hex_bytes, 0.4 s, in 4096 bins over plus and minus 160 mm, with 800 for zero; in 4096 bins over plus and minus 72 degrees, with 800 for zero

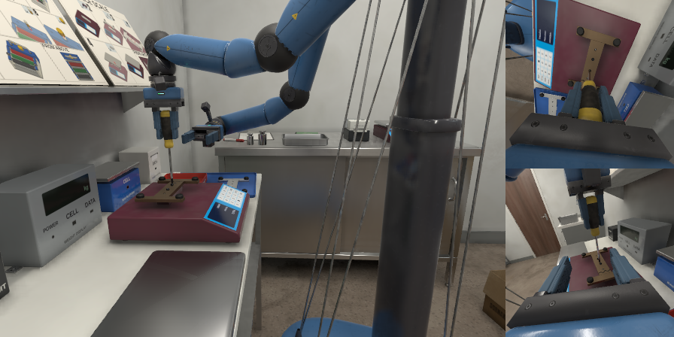R -179 152 976, -24 6 -97, -97 0 24, 70. L -232 117 843, 1 100 0, -100 1 0, 31. Base. Camera 363, 0 25 97, 100 1 0

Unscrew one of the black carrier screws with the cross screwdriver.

8008008008008008004118007F18577FC7FD6D7FFF800800800
